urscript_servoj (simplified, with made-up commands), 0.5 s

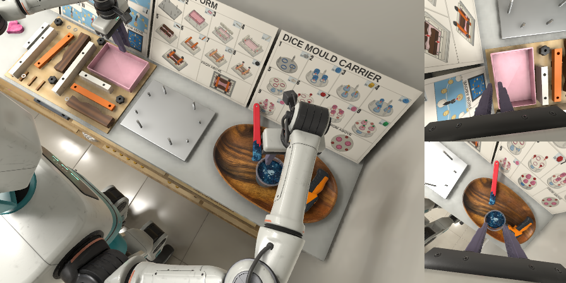R joints 129 47 -126 77 -64 91 -17, 515 -363 212, 0 0 -100, 63 -78 0, 45. L joints 101 44 -106 73 100 -84 -51, 558 318 76, 0 0 -100, -98 -19 0, 16. Torso joints 381. Base. Camera 239 -361 962, 25 21 -94, 64 -77 0
right: servoj([2.2507, 0.8240, -2.1936, 1.3454, -1.1253, 1.5925, -0.2938])
right: rq_move(166)
left: servoj([1.7548, 0.7613, -1.8515, 1.2828, 1.7384, -1.4635, -0.8837])
left: rq_move(222)
set_torso([0.381])
set_base([0.000, 0.000, 0.0000])

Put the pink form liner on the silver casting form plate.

left: servoj([1.6879, 0.7625, -1.8545, 1.2831, 1.7070, -1.4020, -0.8787])
set_base([0.000, 0.000, -0.0001])
